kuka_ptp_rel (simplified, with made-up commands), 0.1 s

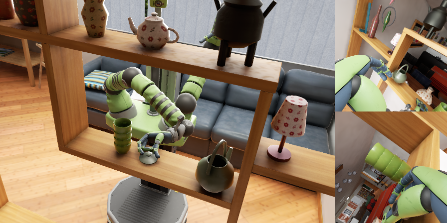R joints -52 70 12 65 68 -96 22, 663 293 24, 98 20 -2, 21 -98 3, 28, tips 16 10 146, 15 70 143, 6 35 80. L joints 9 -57 6 102 -15 67 60, 212 373 335, 72 -38 -58, -50 -87 -4, 118, tips 15 27 141, 23 -110 144, 6 -110 144. Torso joints 585. Camera 1445 635 721, -81 -29 -51, -38 92 6

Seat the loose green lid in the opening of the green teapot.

R: GRIP(19.1)
R: SET_thumb({thumb_x 0.0, thumb_y 1.0, thumb_z 0.0})
R: SET_index({index_x 0.0, index_y -1.0, index_z 0.0})
